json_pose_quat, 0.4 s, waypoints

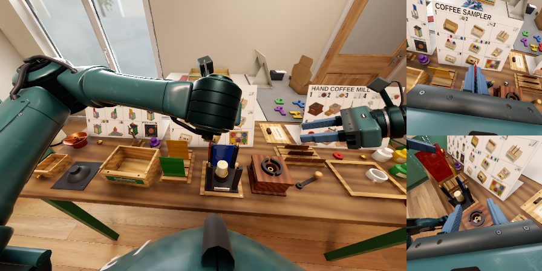R 430 -263 260, 40 74 -55, 88 -47 0, 55. L 442 5 294, 82 1 -58, 0 -100 -2, 3. Base. Camera 114 6 501, 76 5 -65, 7 -100 0
{"right": {"position": [0.430, -0.263, 0.260], "rotation": [0.243, -0.754, -0.452, -0.410], "gripper": 0.055}, "left": {"position": [0.442, 0.005, 0.294], "rotation": [0.007, -0.888, 0.006, -0.459], "gripper": 0.003}, "base": [0.000, 0.000, 0.000]}

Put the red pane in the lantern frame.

{"left": {"position": [0.443, 0.006, 0.200], "rotation": [0.005, -0.888, 0.000, -0.459], "gripper": 0.000}}
